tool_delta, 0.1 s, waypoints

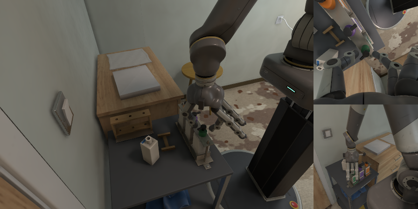R 136 439 424, 6 100 -3, 92 -7 -38, 38, tips 0 -32 176, 30 123 158, 0 29 178, -30 124 157. Base. Camera 1461, -4 62 78, 100 7 0

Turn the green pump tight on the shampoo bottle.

R499499519500501482486t500506500i500502498m500493500r500500500 B500500500
